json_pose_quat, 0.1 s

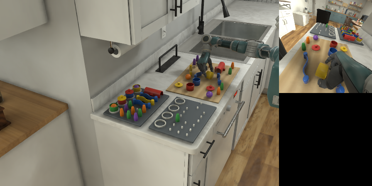R 541 -339 45, -37 9 -92, 20 98 1, 40, tips 15 9 124, 15 84 125, 6 43 74, -10 40 66, -21 39 60. Base. Camera -31 1332 955, 48 -71 -52, -84 -53 -5
{"arm": {"position": [0.541, -0.339, 0.045], "rotation": [0.194, -0.097, -0.976, -0.024], "gripper": 0.040, "thumb": [0.015, 0.009, 0.124], "index": [0.015, 0.084, 0.125], "middle": [0.006, 0.043, 0.074], "ring": [-0.010, 0.040, 0.066], "little": [-0.021, 0.039, 0.060]}, "base": [0.000, 0.000, 0.000]}

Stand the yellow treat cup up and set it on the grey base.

{"arm": {"position": [0.539, -0.338, 0.041], "rotation": [0.194, -0.097, -0.976, -0.025], "middle": [0.006, 0.044, 0.073]}}
